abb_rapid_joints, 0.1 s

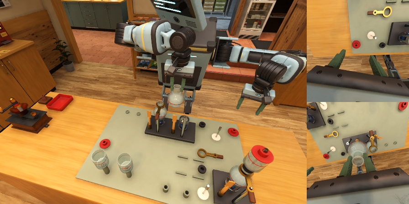R joints 141 6 -95 74 -61 97 -112, 481 11 354, 1 1 -100, 0 -100 -1, 32. L joints 129 69 -93 114 -78 99 -149, 421 352 240, 0 0 -100, -26 -96 0, 73. Torso joints 450. Base. Camera 1006 38 750, -71 -18 -68, -24 97 -1
T_ROB_R: MoveAbsJ [141.1,6.5,-94.9,73.6,-61.4,96.5,-112.3], vmax, fine, tool0;
T_ROB_R: g_MoveTo 32.3;
T_ROB_L: MoveAbsJ [129.4,68.6,-93.4,114.2,-78.3,99.4,-148.9], vmax, fine, tool0;
T_ROB_L: g_MoveTo 72.6;
Set_torso [450.2];
Set_base [0.0,0.0,0.0];

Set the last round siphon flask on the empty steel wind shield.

T_ROB_R: MoveAbsJ [140.3,2.7,-92.8,76.2,-61.5,95.0,-113.0], vmax, fine, tool0;
T_ROB_R: g_MoveTo 25.5;
